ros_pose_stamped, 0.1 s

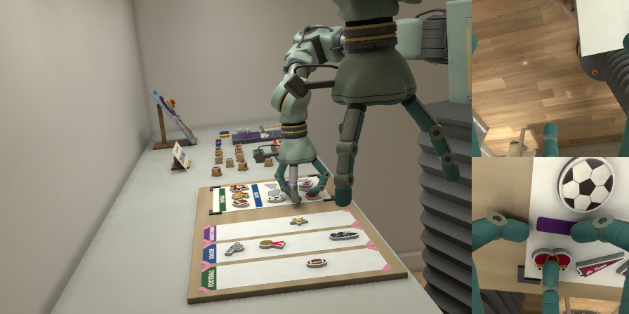R 362 -348 838, 0 0 -100, -61 -79 0, 44, tips 0 -31 133, 26 15 132, -25 15 131. L 530 274 1057, 0 0 -100, 0 -100 0, 142, tips 0 82 147, 71 -41 147, -71 -41 147. Base. Camera 893 867 1251, -29 -93 -22, -94 32 -11
right_pose: {position: {x: 0.3617, y: -0.3479, z: 0.8384}, orientation: {x: -0.947, y: 0.322, z: 0.002, w: 0.001}}
right_gripper: {position: 0.0439}
right_thumb: {thumb_x: 0.0000, thumb_y: -0.0305, thumb_z: 0.1328}
right_index: {index_x: 0.0257, index_y: 0.0149, index_z: 0.1321}
right_middle: {middle_x: -0.0255, middle_y: 0.0150, middle_z: 0.1314}
left_pose: {position: {x: 0.5302, y: 0.2741, z: 1.0571}, orientation: {x: 1.000, y: 0.000, z: -0.001, w: 0.000}}
left_gripper: {position: 0.1421}
left_thumb: {thumb_x: 0.0000, thumb_y: 0.0820, thumb_z: 0.1466}
left_index: {index_x: 0.0711, index_y: -0.0411, index_z: 0.1465}
left_middle: {middle_x: -0.0711, middle_y: -0.0411, middle_z: 0.1465}
base: {forward: 0.0000, left: 0.0000, turn_left: 0.000}

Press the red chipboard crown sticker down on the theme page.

right_pose: {position: {x: 0.3623, y: -0.3468, z: 0.8500}, orientation: {x: -0.947, y: 0.322, z: 0.000, w: 0.001}}
right_gripper: {position: 0.0451}
right_thumb: {thumb_x: 0.0000, thumb_y: -0.0307, thumb_z: 0.1329}
right_index: {index_x: 0.0255, index_y: 0.0148, index_z: 0.1320}
right_middle: {middle_x: -0.0275, middle_y: 0.0159, middle_z: 0.1341}
left_pose: {position: {x: 0.5304, y: 0.2739, z: 1.0570}, orientation: {x: 1.000, y: 0.000, z: -0.001, w: 0.001}}
